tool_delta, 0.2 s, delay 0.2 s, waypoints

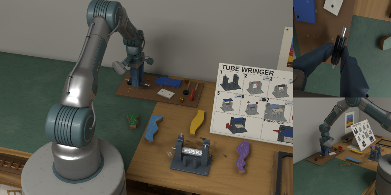R -86 1163 1594, 0 100 0, -42 0 -91, 24. Base. Camera 1238, -2 62 79, 100 3 0

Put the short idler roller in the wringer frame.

R542531464499500536490 B501500500
